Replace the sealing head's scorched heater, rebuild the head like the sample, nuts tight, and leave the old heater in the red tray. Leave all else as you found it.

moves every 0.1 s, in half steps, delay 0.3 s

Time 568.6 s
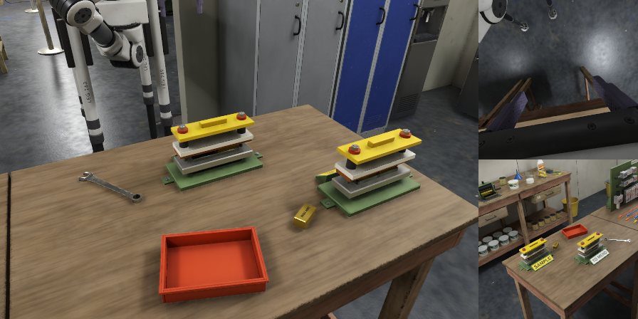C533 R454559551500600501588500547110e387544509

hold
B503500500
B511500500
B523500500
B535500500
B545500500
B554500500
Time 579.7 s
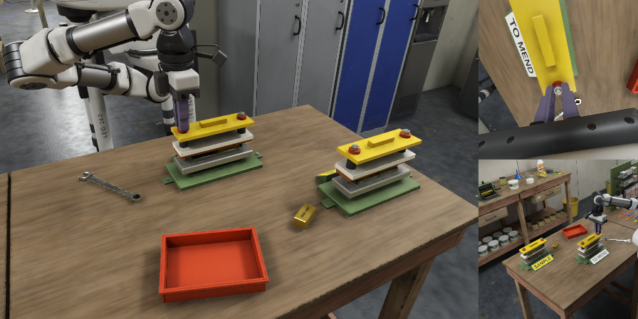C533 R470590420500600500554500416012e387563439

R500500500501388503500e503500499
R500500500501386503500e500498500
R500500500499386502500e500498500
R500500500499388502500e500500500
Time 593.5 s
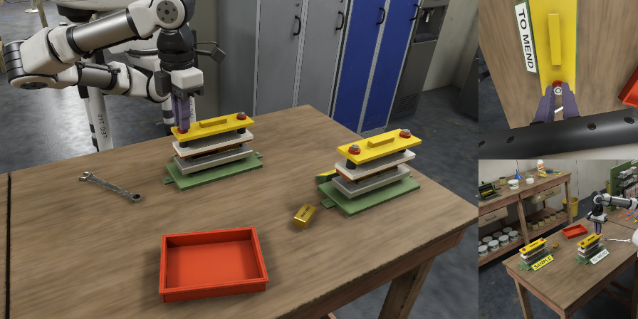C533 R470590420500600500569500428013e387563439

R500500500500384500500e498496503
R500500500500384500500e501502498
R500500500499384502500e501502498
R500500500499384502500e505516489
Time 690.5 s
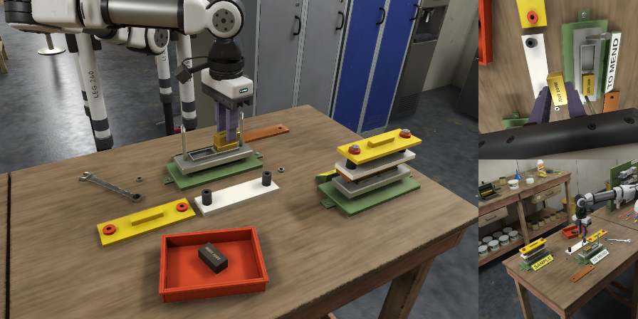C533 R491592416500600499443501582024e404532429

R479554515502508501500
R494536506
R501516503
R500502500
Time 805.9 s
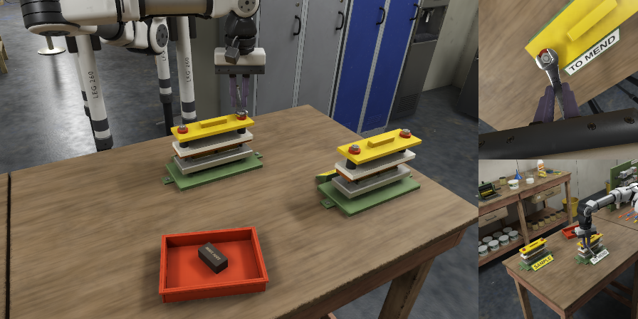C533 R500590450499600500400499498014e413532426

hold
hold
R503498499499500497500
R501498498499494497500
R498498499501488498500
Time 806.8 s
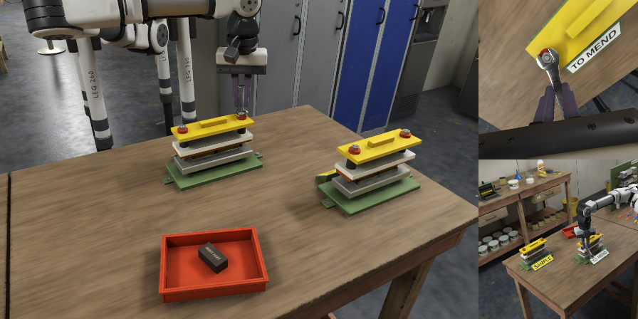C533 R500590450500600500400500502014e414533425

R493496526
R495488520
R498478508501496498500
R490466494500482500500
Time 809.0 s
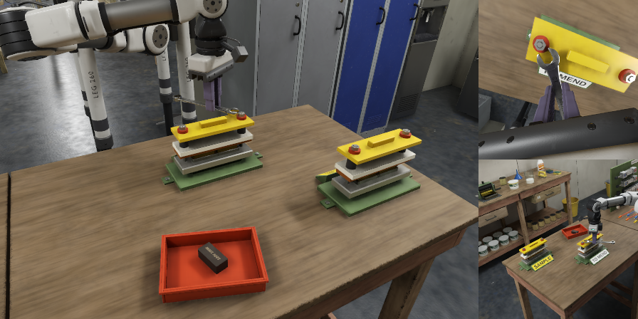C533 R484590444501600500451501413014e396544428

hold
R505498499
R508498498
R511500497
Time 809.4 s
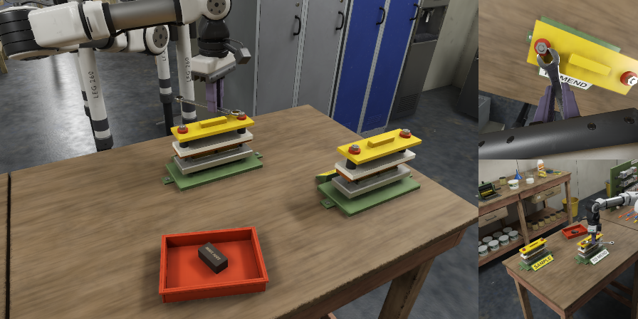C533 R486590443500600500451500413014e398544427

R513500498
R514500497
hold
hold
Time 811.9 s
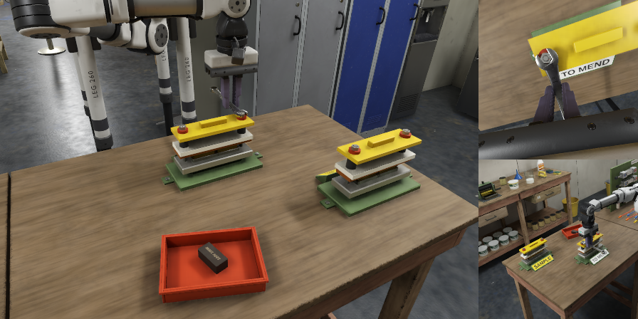C533 R495590448499600500407499462014e408533426

R531498510501536494500e522518487
R537498513502538492500e518510490
R503500502500494500500e496496502 B500500500
hold
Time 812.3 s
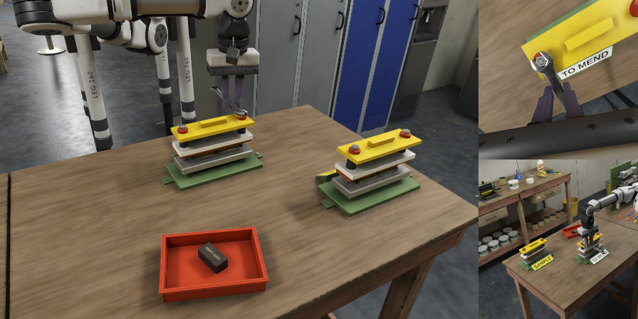C533 R495590448497600499402497479018e410532426

hold
hold
hold
hold
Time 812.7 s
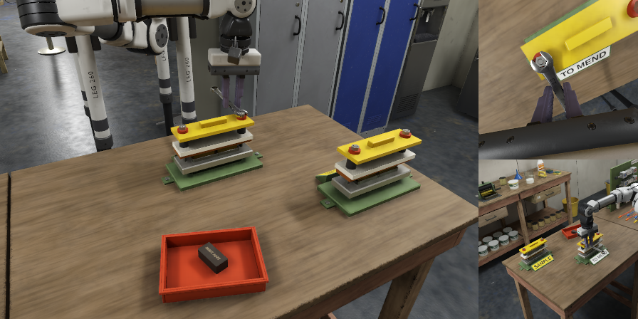C533 R495590448494600497403493476018e411532426

R511500505504500490500
R515498507506490487500
R511498505505484489500
R505500503502482492500
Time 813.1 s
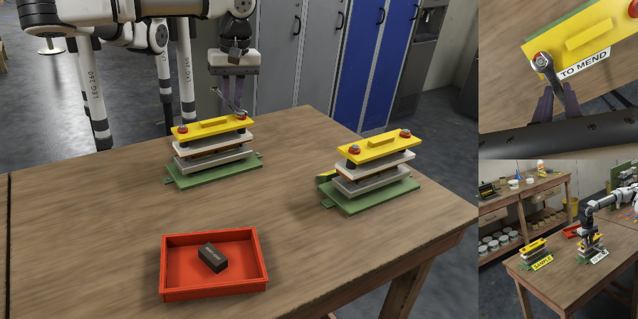C533 R495590448495600498403494476017e411532426

R501500498500482496500
R499500497500484496500
R499500497499488497500
hold
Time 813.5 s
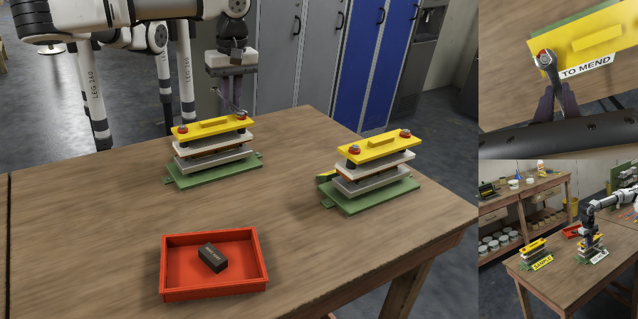C533 R495590448500600500407500463014e408536425

hold
hold
R499500502
R494498506
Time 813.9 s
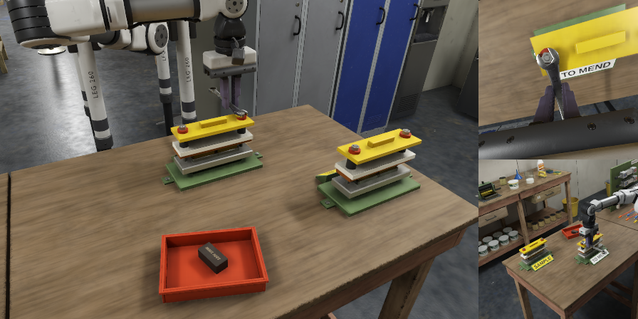C533 R494590448501600500410501455014e407538425

R486498515
R482494522
R487486518
R491476506502502501500
R486456492502520501500
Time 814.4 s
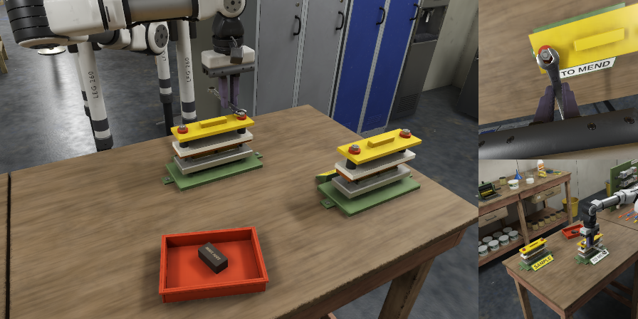C533 R493590450501600500411501455014e405538426

R471438482502542501500
R444438468500564500500
R420450454500578500500e408476559
R407470445502586501500
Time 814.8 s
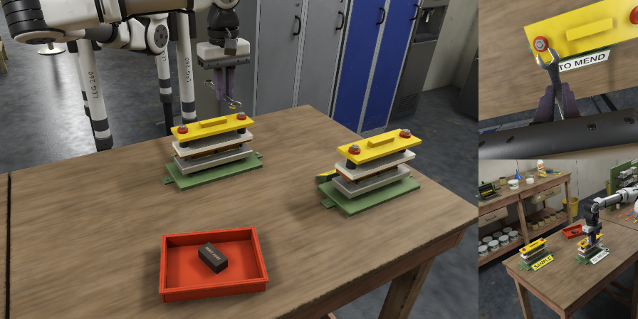C533 R490585451501600500408501460014e403535428

R402486442502588501500
R400500441502588501500
R400510441500586500500
R403522441500586500500
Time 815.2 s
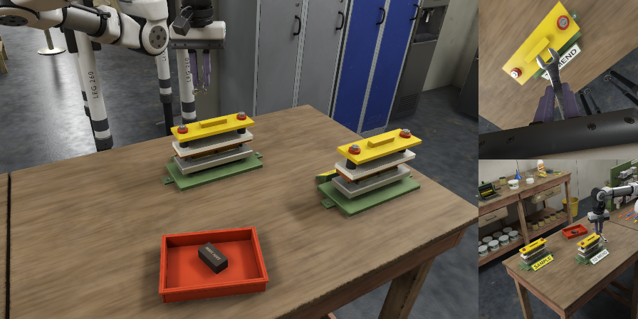C533 R476575442501600500401501512014e386529439

R404530442500586500500e444504569
R405538444502586501500e454508561
R408546446502586501500
R416558449500586500500
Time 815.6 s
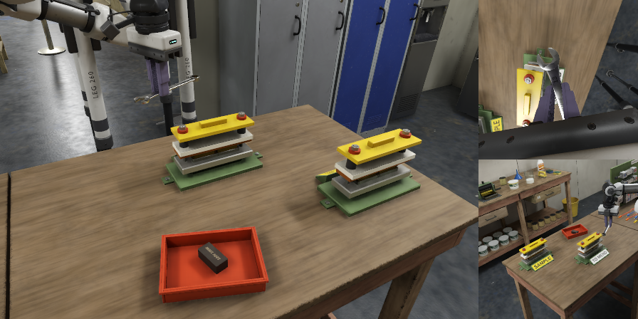C533 R455576430502600500427501569014e368528456

R423568453499586502500
R433582459499584502500
R447594468500578500500e487522511
R466604479500556500500e489534495
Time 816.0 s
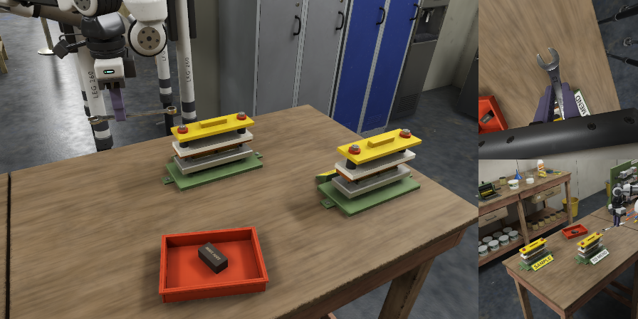C533 R436586418502600501482499598014e360529468

R481606489500530500500e489544487
R496590495
R501570498500502500500
R502544501
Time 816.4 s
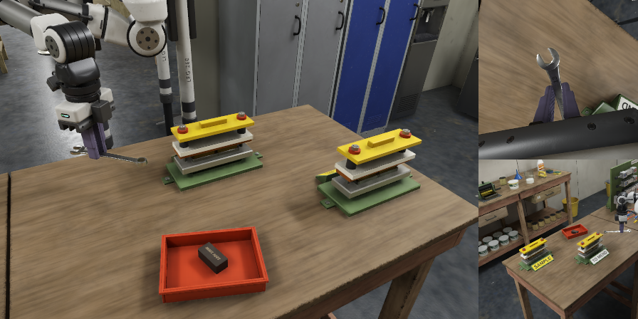C533 R425606412501600501535499594014e357534470

R500524500
R500510500
R500508500
hold
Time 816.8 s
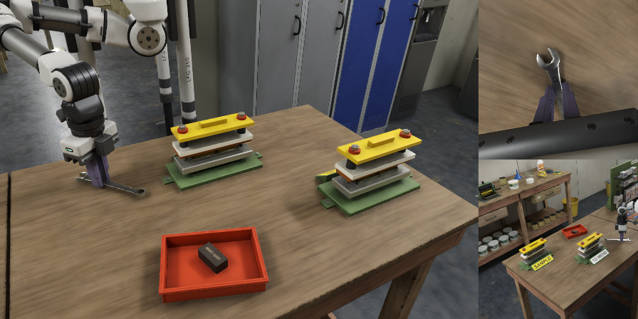C533 R424621411501600501539499592014e356540467

hold
R500500500
hold
hold
hold
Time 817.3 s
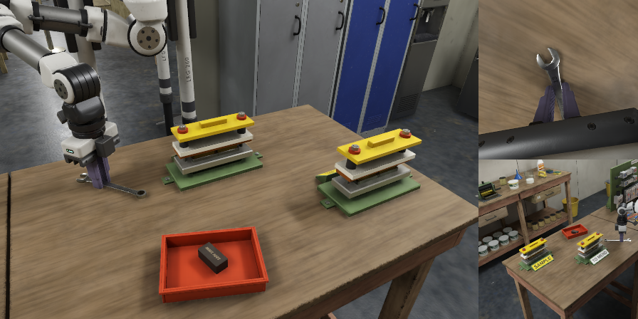C533 R424621411501600501539499592014e356540467

R500502500500500500540
R500502500500500500540
R500502500500500500540
R500502500500500500540
R500502500500500500540
R499502497500500500529
hold
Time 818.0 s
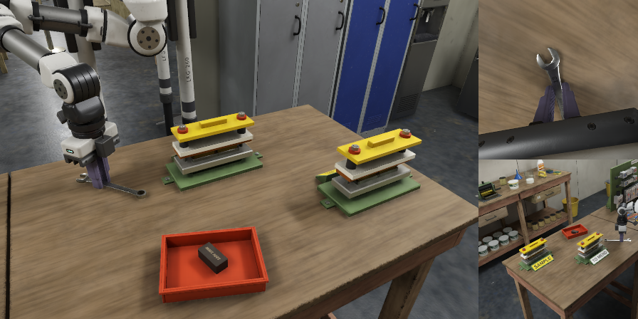C533 R424621411501600501539499592016e356540467

hold
hold
R502496501
R501486503
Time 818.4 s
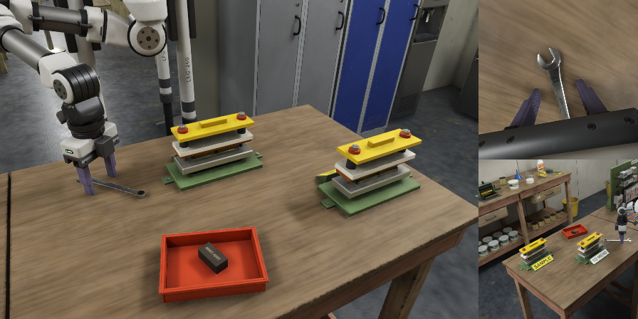C533 R424621411501600501539499592060e356540467

R501460503
R501428503
R500406504
R499396506
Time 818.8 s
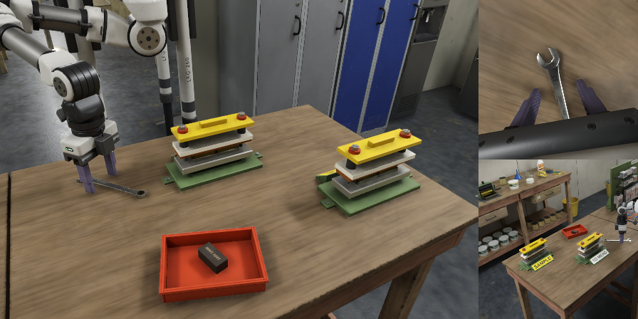C533 R424620411501600501539499592060e356540467

R500392504e506458525
R500390504e498486515
R500392504e498496508
R500398504e501494503
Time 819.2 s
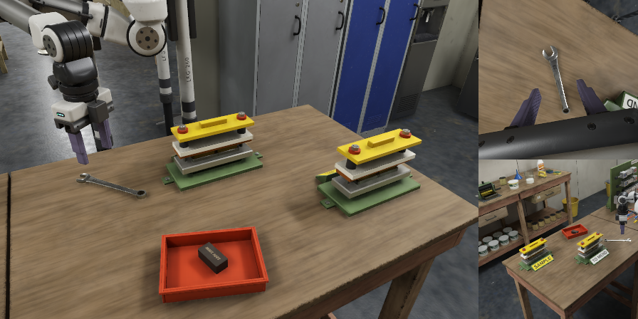C533 R424600412501600500539499592060e357531472

R500418504e505490499
R500442504e504490500
R499468502
hold
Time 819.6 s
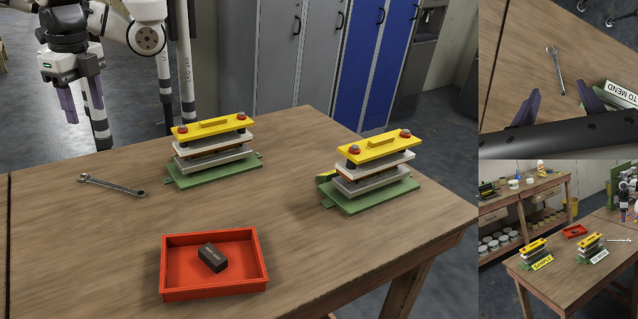C533 R424578413501600500539499592060e357528474

hold
hold
hold
hold
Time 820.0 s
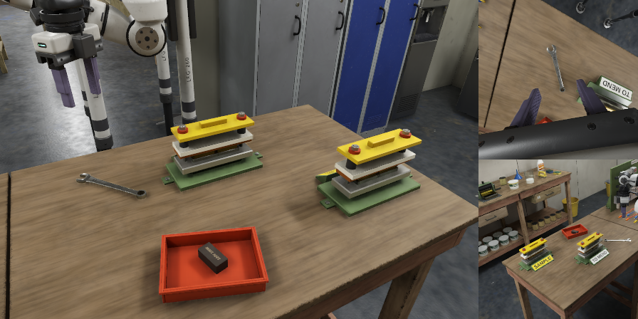C533 R424572413501600500539499592060e358526474

hold
hold
hold
hold
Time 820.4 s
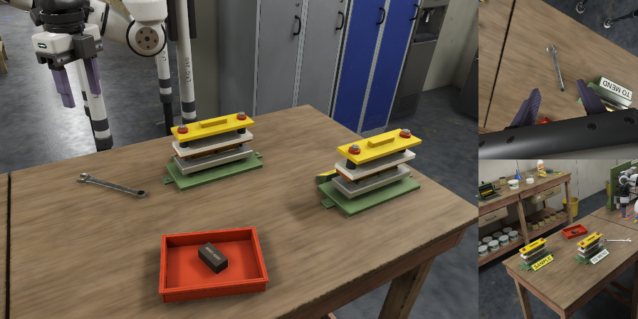C533 R424572413501600501539499592060e358526474

hold
hold
hold
hold
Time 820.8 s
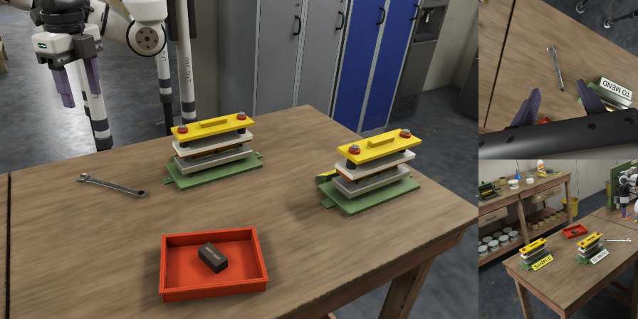C533 R424572413501600501539499592060e358526474

done
